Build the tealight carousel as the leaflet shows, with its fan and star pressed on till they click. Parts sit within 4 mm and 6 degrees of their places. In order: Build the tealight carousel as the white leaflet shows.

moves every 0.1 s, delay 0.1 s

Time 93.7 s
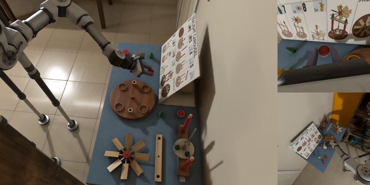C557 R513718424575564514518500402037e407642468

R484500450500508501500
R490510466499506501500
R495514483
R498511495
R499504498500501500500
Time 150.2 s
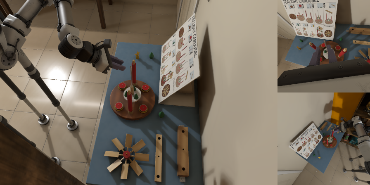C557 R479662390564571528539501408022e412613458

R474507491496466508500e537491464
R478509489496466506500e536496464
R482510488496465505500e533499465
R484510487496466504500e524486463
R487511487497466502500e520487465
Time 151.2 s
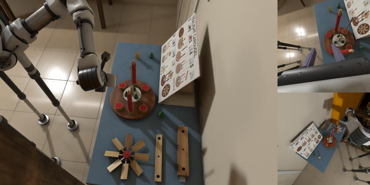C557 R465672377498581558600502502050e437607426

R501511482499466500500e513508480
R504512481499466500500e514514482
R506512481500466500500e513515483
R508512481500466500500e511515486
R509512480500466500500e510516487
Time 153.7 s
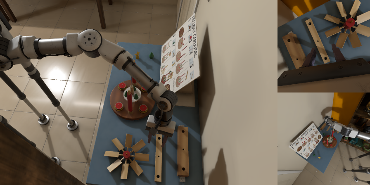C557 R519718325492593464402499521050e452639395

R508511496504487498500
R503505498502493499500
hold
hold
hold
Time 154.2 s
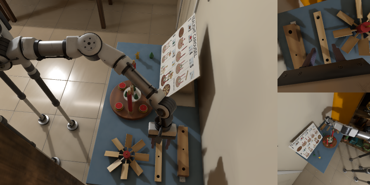C557 R521721324497594466400500508050e453639393

R500500501
R500504500
R500512499
R500519497
R500522496
R500520496
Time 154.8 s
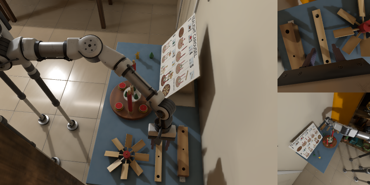C557 R521726323497594467400500509050e453644391

R500517497500500499500e500507494
R500511498
R500505499
hold
hold
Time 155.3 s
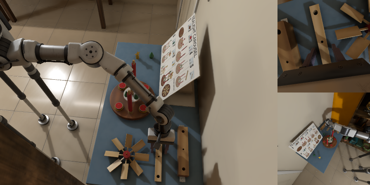C557 R521732322498594467400501509050e453646390

R500500500500500500468
hold
hold
hold
hold
hold
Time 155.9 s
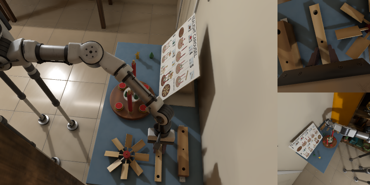C557 R521732322498594466400501509027e453646390

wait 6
R500492501
R500482502
R498467509
R494458517e497468526
R491449529e493459537
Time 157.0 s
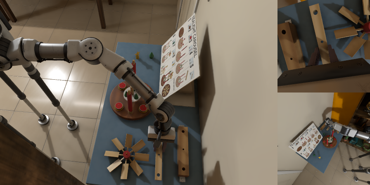C557 R520724324498594467400501509027e452638396

R488445538e488456543
R487444544e483457546
R485445547500499501500e480463547
R484446548e478473548
R484447549e476483549
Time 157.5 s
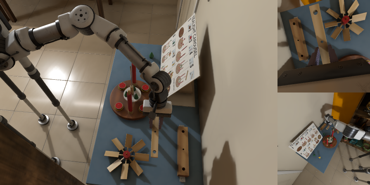C557 R514697344499594466400501507027e444618419

R483448549e475491548
R482449550e473492545
R481450552500501501500e471495543
R479452553e471500541
R477456555500501501500e469500539
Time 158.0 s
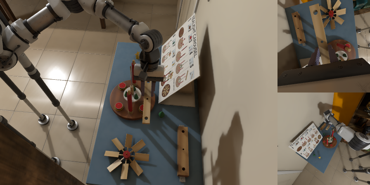C557 R504669371498594466400501508027e430615441

R475461555500502500500
R473471554
R473483549500502501500e469508531
R480499535e480516524
R489510520500501501500
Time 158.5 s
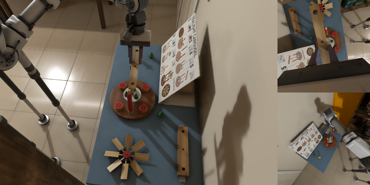C557 R492657394497594466401501510027e415616457

R496510507
R499505502
hold
hold
R500501499
R499503498
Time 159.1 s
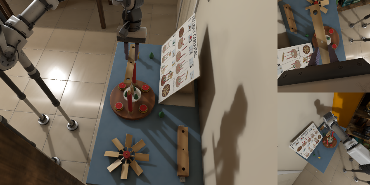C557 R490660397496594466401500511027e414618459

R499504498
R499504499
hold
hold
hold
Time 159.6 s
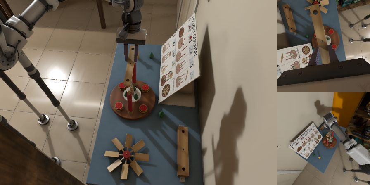C557 R490661397496594466401500511027e414619459

R500500499
R500501499
R500504499
R500506500
R500507500
R500507500
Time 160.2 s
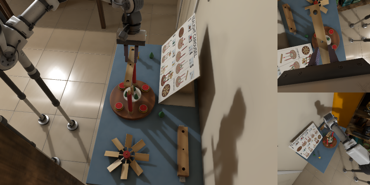C557 R490663396496594466401500511027e414620459

R501512500
R501517501
R501520501
R501519501e500508502
R500517500e499506502
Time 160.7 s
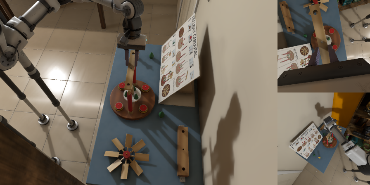C557 R490671397496594466401500511027e414624460

R500515500e499505502
R500512501
R501509500
R500508500
R500508500
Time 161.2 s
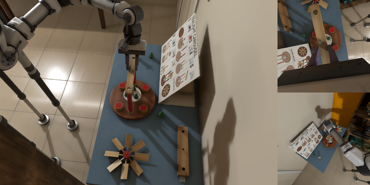C557 R490677397496594466401500511027e415626461

R500509500
R500510500
R500512499
R500513500
R500509500
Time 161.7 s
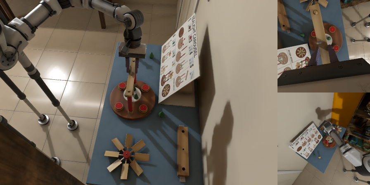C557 R490682397496594466401500511027e415629461

hold
hold
R500501500500500500517
hold
hold
hold
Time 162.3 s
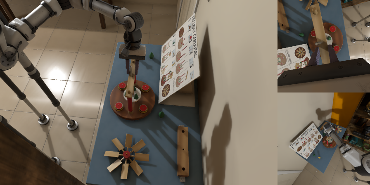C557 R490683397497594466401500511035e415630461

hold
hold
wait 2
R500490502
R500481504500501500500e498489499
R502474504499507500500e502489496
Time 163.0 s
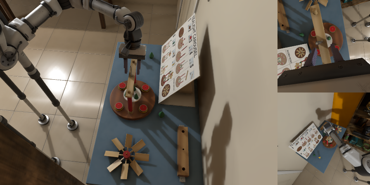C557 R490679398496594466401500512044e414628461

R503476502498514500500e509494492
R507482498497523501500e519502486
R510490495497530501508e528507479
R512497492496534502500e533509473
R512501491496535503500e533509469
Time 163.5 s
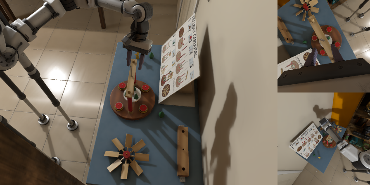C557 R494672396481592466413500550044e424629453

R511504490497535503500e534507465
R511507489498535503500e532506462
R510510488498535503500e530497459
R510512488498535503500e526489457
R510513488499535503500e523487454
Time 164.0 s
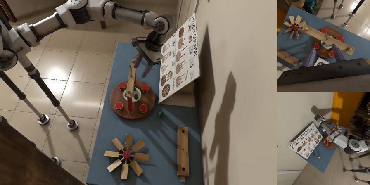C557 R499676391459589480457500590052e439629434

R510514488499535503500e522492452
R510516488500536503500e520497451
R511517488500536503500e516502453
R511518488500535502500e515504455
R511520487501535503500e510507456
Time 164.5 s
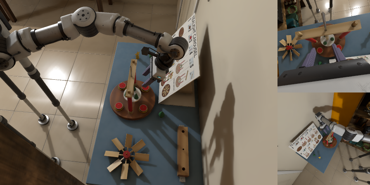C557 R504684385450586508517500599052e449628410

R511521487501535503500e509509458
R512522486502536503500
R513524486502536502500
R514525485502535502500
R515526484502535502500
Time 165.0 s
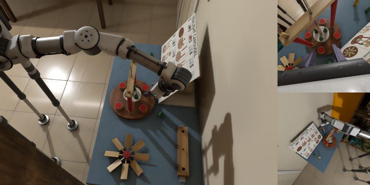C557 R511695378461583539570500571052e452634392

R516527484503535502500e500509476
R517528483503536501500e501506479
R518528483503535501500e499508485
R518530483503535501500
R519530484504534500500
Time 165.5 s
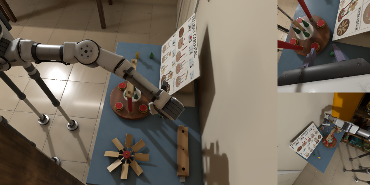C557 R519709370489580560598501518052e452639382

R518528486504532499500
R515525489503529499500
R511519494502522500500
R507512497501515500500
hold
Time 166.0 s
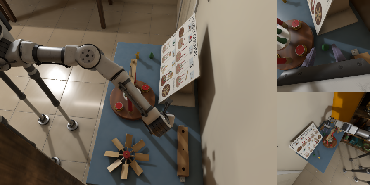C557 R526720365517576562596501473052e453642382

R501501500
hold
hold
R500508503
R501515507
R502521509
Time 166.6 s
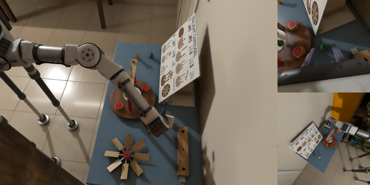C557 R526722366517576562596501473052e453643383

R502520509
R501518507
R501514506
R501508503
hold
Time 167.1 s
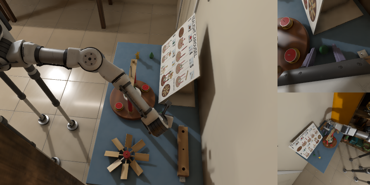C557 R527731370517576562596501473052e453649384

hold
R500500500499501500471
hold
R500501501500500500500
hold
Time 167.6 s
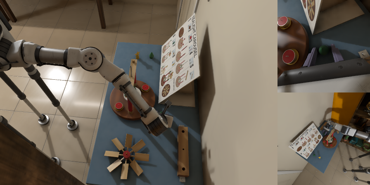C557 R527731370518577562596500472031e453648385

R500500500
hold
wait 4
R500493500
R500484500500501500500
R497472500500503500500
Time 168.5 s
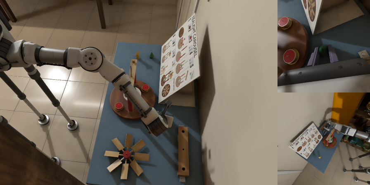C557 R527728370518576562596500472028e453647385

R492463499500505500500
R485452498500508500500
R480445499500510500500
R476441501499511500500
R473441503500512500500e485448533
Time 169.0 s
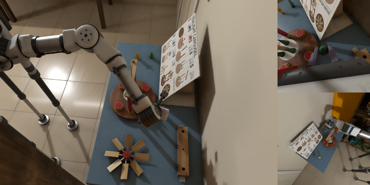C557 R518702370528577558590499456028e450627400

R470442504500512501500e482456537
R467444505500513501500e481470542
R463447507500513501500e479478545
R459452507500514500500e478482543
R457464504500513500500e480489538
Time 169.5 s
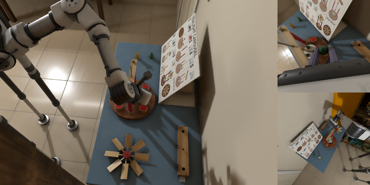C557 R502678372539577550579500439028e440610420

R459478501500511500500
R469494499500508501500
R480504498500506501500
R491506499
R497503499
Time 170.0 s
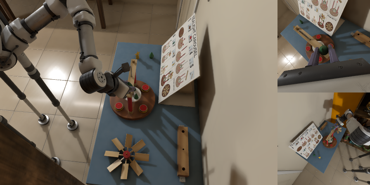C557 R488674372546577544570500428028e435608429

hold
hold
hold
R501503500
R501505500
R501506499
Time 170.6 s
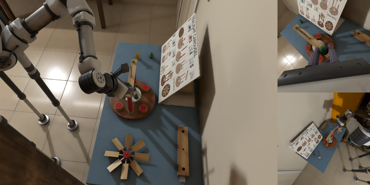C557 R489674372545577544570500428028e436609429

R500505499
R500505500
R500505500
R500506500
R500507500
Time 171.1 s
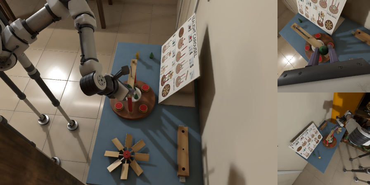C557 R489677371546577544570500428028e437611429

R500508500
R500507500
R500504500500501500500
hold
hold
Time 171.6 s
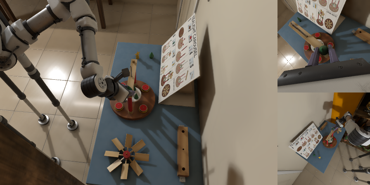C557 R489680371546577544569500428028e437612429

R500501500500500500518
hold
hold
hold
hold
hold
